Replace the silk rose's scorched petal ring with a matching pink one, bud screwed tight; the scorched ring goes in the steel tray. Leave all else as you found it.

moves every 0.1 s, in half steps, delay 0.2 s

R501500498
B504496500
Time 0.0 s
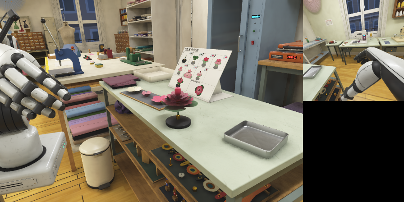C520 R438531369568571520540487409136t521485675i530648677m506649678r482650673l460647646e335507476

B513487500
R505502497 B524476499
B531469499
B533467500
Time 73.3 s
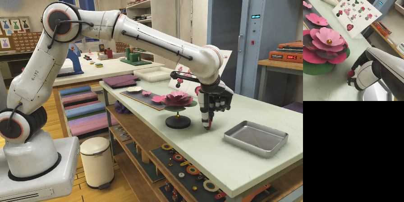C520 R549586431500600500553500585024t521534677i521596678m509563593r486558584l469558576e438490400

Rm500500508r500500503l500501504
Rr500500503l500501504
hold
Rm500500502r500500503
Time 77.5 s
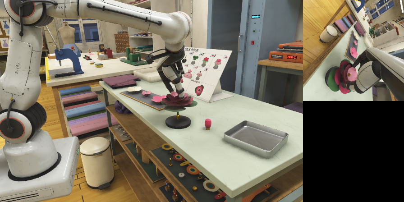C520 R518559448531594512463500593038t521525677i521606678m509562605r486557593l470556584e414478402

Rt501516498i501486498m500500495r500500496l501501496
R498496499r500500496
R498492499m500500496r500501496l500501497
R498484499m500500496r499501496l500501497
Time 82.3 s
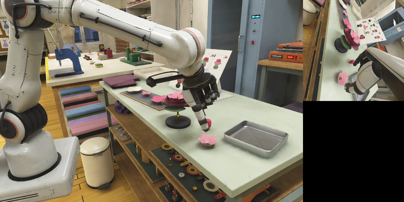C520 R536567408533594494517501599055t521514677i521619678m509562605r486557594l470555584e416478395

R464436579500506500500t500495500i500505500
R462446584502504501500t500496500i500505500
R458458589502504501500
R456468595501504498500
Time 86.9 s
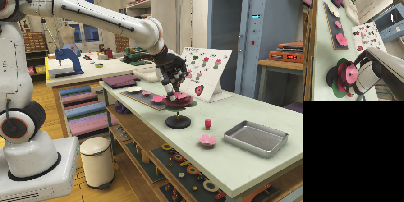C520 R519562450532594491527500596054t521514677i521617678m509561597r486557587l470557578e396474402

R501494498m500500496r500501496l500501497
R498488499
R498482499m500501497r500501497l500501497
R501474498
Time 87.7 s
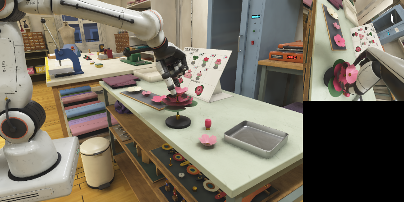C520 R520553450533594491525500597055t521514677i521617678m509563590r486559580l469559572e396474402

R593502512502480501500
R597524511502476501500
R596542510502476501500
R589552510503476499500
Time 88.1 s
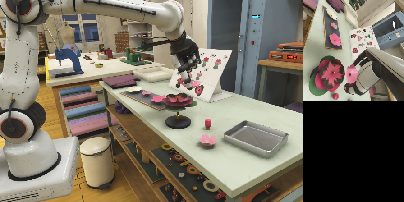C520 R538552453533594496511500599055t521514677i521617678m509564589r486561579l469559572e417479405

R582562508503474499500
R575570508503474499500
R567580507503476499500
R553584505503478499500
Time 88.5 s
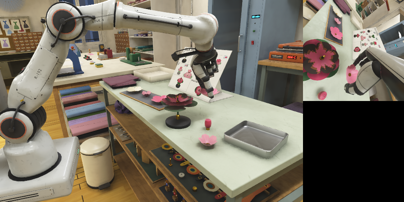C520 R557566455531595503492499600055t521514677i521617678m509564589r486561579l469559572e442494407

R537582504503482499500
R522572503503486499500
R508550501
R501530498501496498500
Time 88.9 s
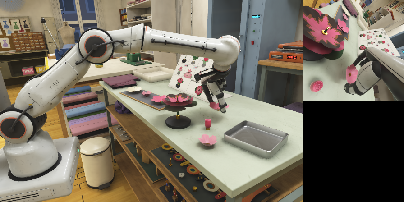C520 R566584457530595509477498597055t521514677i521617678m509564589r486561579l469559572e457510408

R499516497501498498500
R501510498
hold
hold
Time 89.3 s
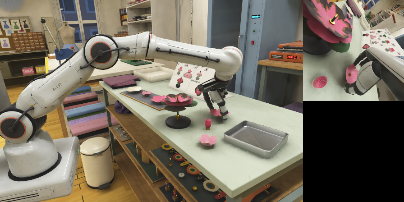C520 R566588457530595510476498597055t521514677i521617678m509564589r486561579l469559572e458511408

hold
Rt501507500i500493500
Rt501500500i500499500
Rt500499500i500501500
Rt499499500i500501500
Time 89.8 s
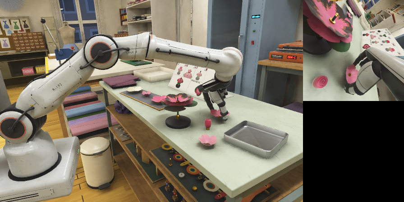C520 R566589457530595510476498597056t522513677i521618678m509564589r486561579l469559572e458511408

Rt499498500i500502500
Rt500497500i500503500
Rt500494500i500507500m500498506r500498505l501498505
Rt500496500m500497510l500498505
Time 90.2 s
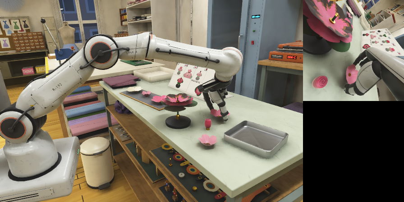C520 R566589457530595510476498597060t521511677i521620678m509564589r486561579l469559572e458511408

Ri500503500m500497511r500497509l501498508
Rm500500509l501498506
Rm500501506r500500505l500500504
Rr500500503l500500502
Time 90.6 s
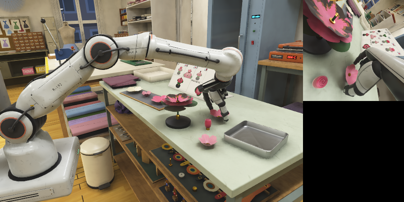C520 R566589457530595510476498597065t521507677i521626678m509561601r486558589l470556580e458511408

R498490499m500500502r500500503l500500503
R498474499l501500502
R494450498t500498500i500503500r500499502l501499502
R486428498501498498500
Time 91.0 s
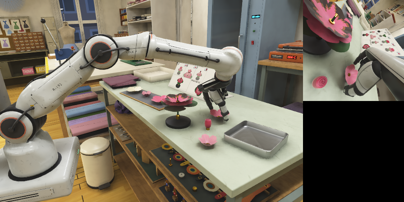C520 R566586457530595510476498597065t521507677i521626678m509561605r486558593l469556584e458511408

R472414495501496498500t500495500i500505500
R454412491500496500500
R437420488498496499500t500495500i500504500
R423432485497494501500t500495500i500504500
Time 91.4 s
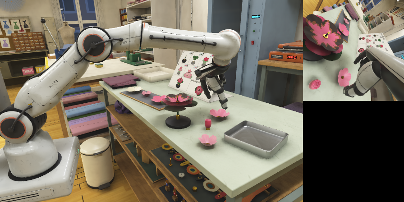C520 R561569456532594511474498596072t521503677i521631678m509561605r486557594l470555585e451502407

R415442485499494502500t500495500i500505500
R411454483499494502500t500496500i500505500
R403464481499494502500
R399472482499494502500
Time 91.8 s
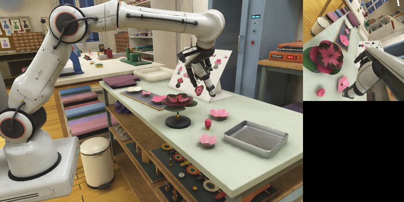C520 R545557453533594511471499596080t521497677i521636678m509561605r486557594l470555585e439491405

R404486483
R420500487499496504500
R440512489
R465516493499498504500
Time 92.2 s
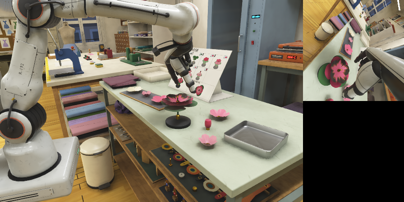C520 R525553449533593512467499595083t521495677i521638678m509561605r486557594l470555585e419480403

R482516496
R492512498
R496506499
R498502499
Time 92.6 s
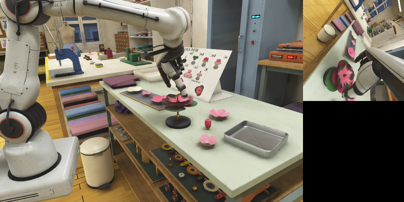C520 R518556448532594512466499594083t521495677i521638678m509561605r486557594l470555585e412477402

hold
hold
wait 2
R497514497500498500500
R497530495
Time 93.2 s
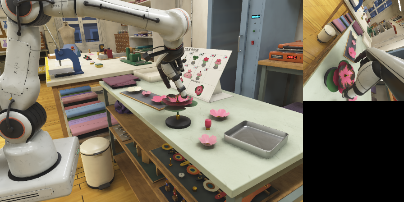C520 R518557448532594512466499594083t521495677i521638678m509561605r486557594l470555585e413477402

R499534496500498500500
R499526497t500503500i500498500
R498518499t500505500i500496500
R498508499t500505500i500496500
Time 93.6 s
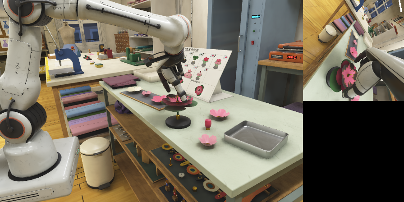C520 R518562448531594513465499594083t521495677i521638678m509561605r486557594l470555585e414478402

Rt500505500i500496500
R497500497t500505500i500496500
Rt500505500i500496500
R498498499t500502500i500499500
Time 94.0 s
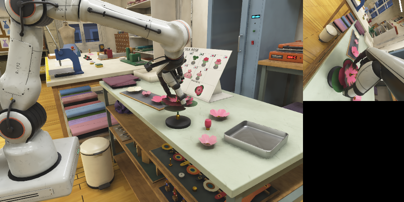C520 R518565448531594513465499594073t521502677i521632678m509561605r486557594l470555585e415478402

Rt500506501i500494501m500500498r500501498l500501498
Rt501512501i501488501m500499495r500500496l501500496
Rt501514501i501486501r500500496l501501496
R498494499i501486501m500500495r500500496l501501496
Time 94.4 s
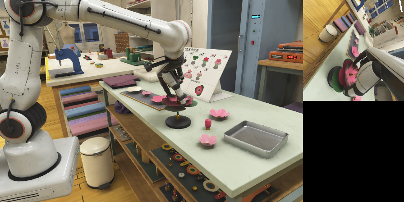C520 R518565448531594513465499594072t521504677i521631678m509561605r486557593l470555584e415478402

R499490497t500514500m500500495r500500496l501501496
R499482497r500500496
R498474499m500500496r499501496l500501497
R500460500m500500496r499501496l500500497
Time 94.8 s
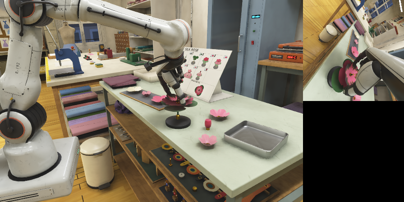C520 R518564448531594512465499594069t522505677i522630678m509561597r486557587l471557578e414478402

R506452494500502500500m500500496r500501496l500501497
R528450478500506500500m500501496r500501497l500501497
R552456462502510501500
R572474452502512501500m500502498r499502498l500501498
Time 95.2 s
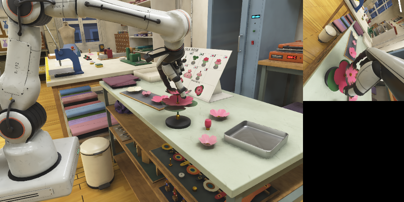C520 R520555447532594512466499594069t521505677i522630678m509561592r486558582l470558574e414478402

R581490445500514500500
R584502443500516500500
R584508441500516500500m500501499r500502499
R584516443501518498500
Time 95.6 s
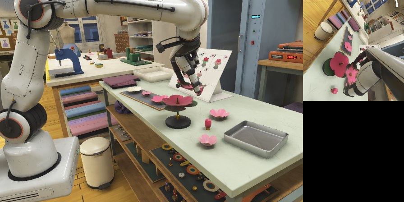C520 R536550436532594510475498597070t521505677i522630678m509563589r486560580l469559572e427483399

R584522443501520496500
R581526445501518496500
R579530446501518496500
R579538446499518496500
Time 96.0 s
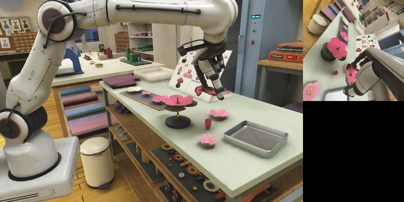C520 R552553425532595507487497599070t521505677i522630678m509564589r486561579l469559572e438490396

R576544449499518496500
R572552452501516496500
R565560456501514496500
R552564464499512496500
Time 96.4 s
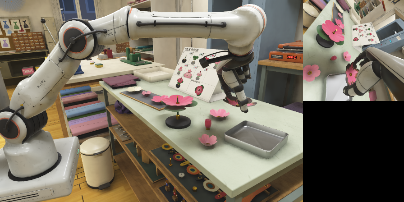C520 R571562412532595503501497600070t521505677i522630678m509564589r486561579l469559572e455507390

R534558480499510496500
R518544489
R508530496499504497500t502513501i500486501
R501516498
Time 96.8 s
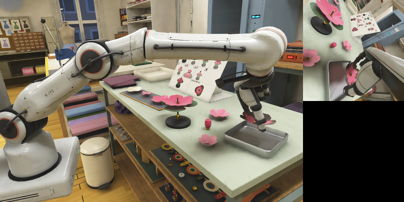C520 R582576405533595501509496600070t521505677i522630678m509564589r486561579l469559572e461516387

R497510501
hold
R499498502501500498500
hold
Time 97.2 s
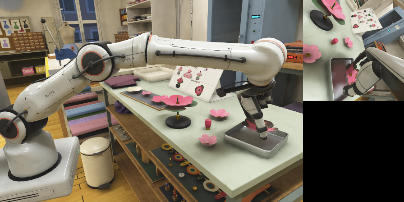C520 R582579405533594500510497599070t523506677i521630678m509564589r486561579l469559572e460515388

R498500499t499513500
hold
hold
hold
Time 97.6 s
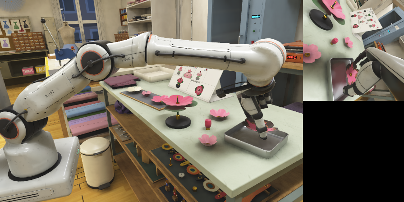C520 R582579405534594500510496599070t522506677i521630678m509564589r486561579l469559572e460515388

hold
hold
R497496501
hold
R497498501
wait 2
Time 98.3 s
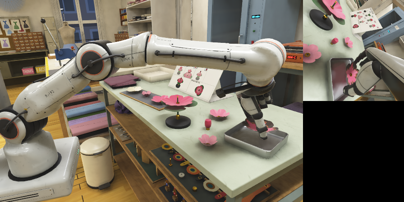C520 R582579405534594500510496599070t522506677i521630678m509564589r486561579l469559572e460515388

R496500501501500498500
R496506501501500496500
R496508501500502494500
R496510499500502494500
R496508501502500494500
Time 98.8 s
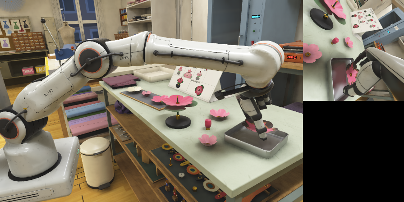C520 R582581405536593500511496599070t522506677i521630678m509564589r486561579l469559572e458512388

R498510499
R498508499501500498500
R498508499
R498508499
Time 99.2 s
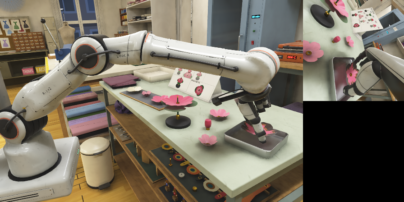C520 R582583405539592501511495599070t522506677i521630678m509564589r486561579l469559572e457511388

R497508501
R497510501
R497510501
R498508499
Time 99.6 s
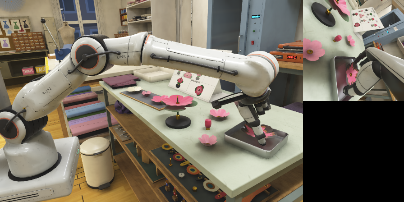C520 R582585405539592501511495599070t522506677i521630678m509564589r486561579l469559572e458511388

R498508499
R498508499
R498508499
R498506499
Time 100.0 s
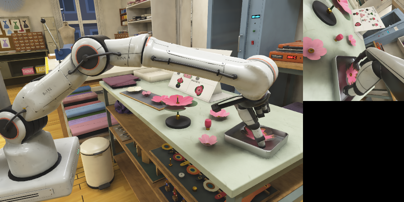C520 R582588405539592501511495599070t522506677i521630678m509564589r486561579l469559572e458512388

R496506501
R496504501
hold
hold
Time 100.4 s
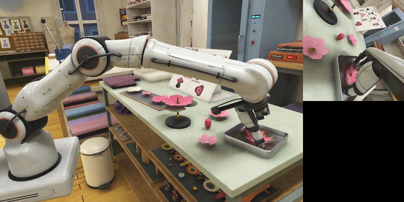C520 R582589405539592501511495599070t521506677i521630678m509564589r486561579l469559572e458512388

Rt500506500i500493500
Rt501500500i500499500
Rt500499500i500501500
Rt500499500i500502500
Rt500498500i500502500
Rt500497500i500502500
Rt500496500i500503500
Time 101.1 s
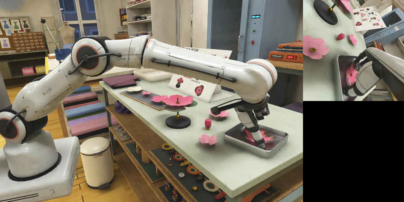C520 R582589405539592501511495599073t521504677i521632678m509564589r486561579l469559572e458512388

Rt500496500i500501500
Rt501497500
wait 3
R500488500
R500472500
R494452506t500499500m500498506r500498505l500498505
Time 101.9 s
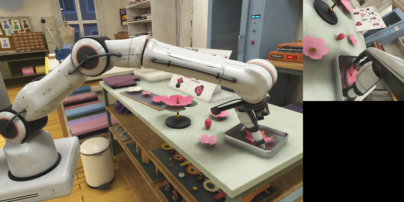C520 R582589405539592501511495599079t521498677i521634678m509564589r486561579l469559572e458512388

R484438516500498500500i500501500m500497510l500498504
R472430535500496500500t500499500m500497511r500496506l501498508
R458436558499494502500i500501500m500500509r500498507l501499505
R447446573497492501500m500501506r500499506l501500503
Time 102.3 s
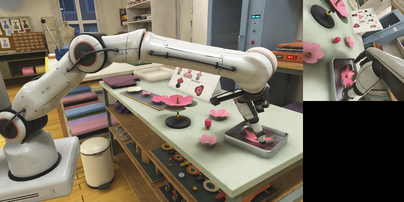C520 R580579408539592501510495599079t521497676i521635678m509561597r486559584l469557576e454506389

R441454577497492501500m500501504r500501505l500500502
R438458581499490502500t500499500i500501500r500500503l500500502
R440464581499490502500r500500503l500500502
R440470581499490502500l501500502
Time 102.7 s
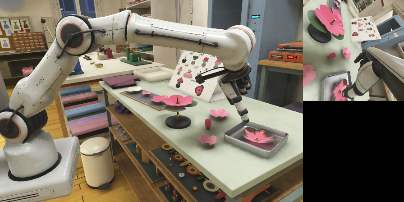C520 R568567424539592502504496600080t521497676i521636678m509561605r486557591l469556581e443494396

R437472583501490503500
R437476584501490503500l501499502
R439478583499488504500
R439480583499488504500
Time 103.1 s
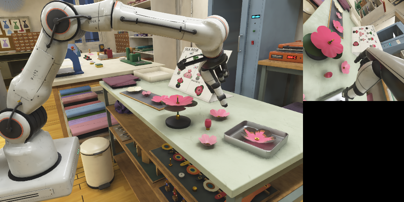C520 R555561442538592504497496600082t521496676i521637678m509561605r486557594l470556584e433487402

R437482583499488502500
R435488582501490503500t500499500i500501500
R434490586501490503500
R436494586499488502500
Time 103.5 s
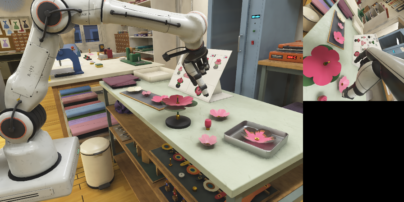C520 R542557461537593506489498599082t521496676i521637678m509562605r486557594l470555585e425482407

R438496581499488502500
R437502583501488503500
R437504584502490501500
R437512583500490500500
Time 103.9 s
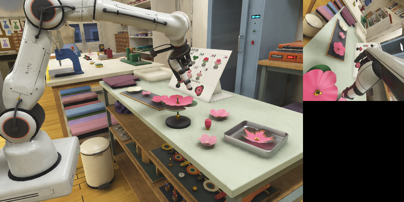C520 R528557480535593508480499598083t521495676i521638678m509562605r486557594l470555585e419480411

R438520581500490500500
R441532577500490500500
R442546574502492501500
R454556558502494501500
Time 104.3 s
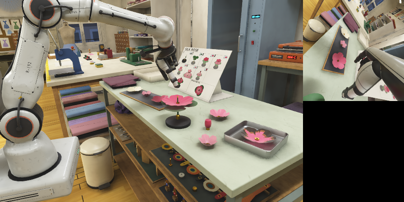C520 R514561499535593510473500596083t521495676i521638678m509562605r486557594l470555585e415480416

R466564539502494501500
R481556521502494501500
R491542508
R498522499
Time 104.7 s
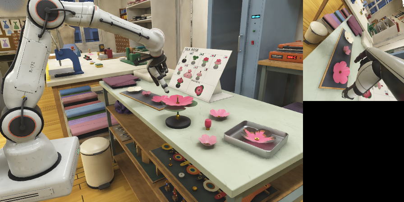C520 R505574511533594511469500595083t521495676i521638678m509562605r486557594l470555585e417481420

R497514497
R499506497
hold
hold
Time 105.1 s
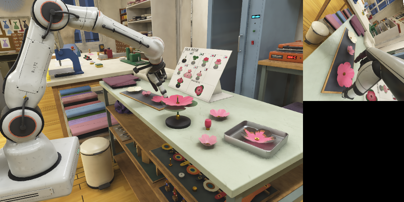C520 R504579512533594512468500595083t521495676i521638678m509562605r486557594l470555585e418482421

hold
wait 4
R499498496
hold
hold
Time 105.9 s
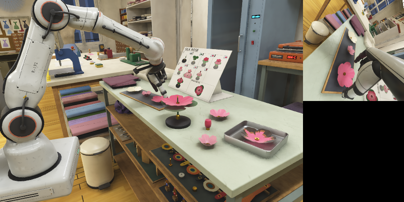C520 R505579512533594512468499595083t521495676i521638678m509562605r486557594l470555585e418482421

R499496497
hold
R499500497
R494512498500498500500
R492526498
R494530498
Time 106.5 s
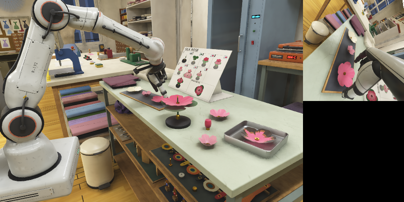C520 R504580511533594512467499595083t521495676i521638678m509562605r486557594l470555585e418482421

R496524499t500504500i500497500
R499516497t500506500i500495500
R499508497t500506500i501495500
Rt500506500i501495500
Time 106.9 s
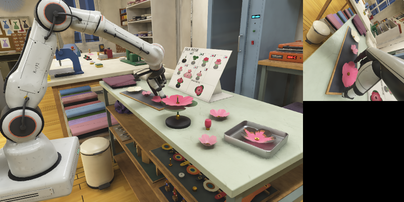C520 R504586512533594512467500594078t521499677i521634678m509562605r486557594l470555585e419483422

Rt500506500i500495500
Rt500501500i500499500
R499498497t500505501i500494501m500500499r500500499l500500499
Rt500511501i500489501m500500496r500500496l500500496
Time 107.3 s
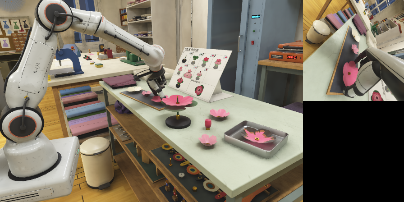C520 R504587512533594512467499594072t522503676i521631678m509562605r486557594l470555585e420483422

Rt500515501i500485501m500500495l501501496
Ri501486501m500500495r500500496l501501496
R499494497t501515500i501486501m500500495r500500496l501501496
R499488497m500500496r500500496
R499480497m500500496r500501496l500501497
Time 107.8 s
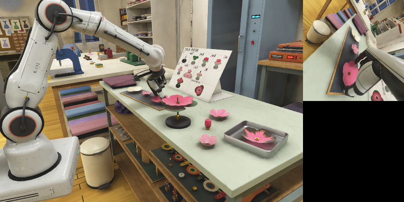C520 R504587512533594512467499594070t521504677i521629678m509562599r486557589l470556580e420483422

R497474495m500500496r499501496l500501497
R499460491m500500496r499501496l500501497
R502446486500498500500m500501496r499501496l500501497
R506428475
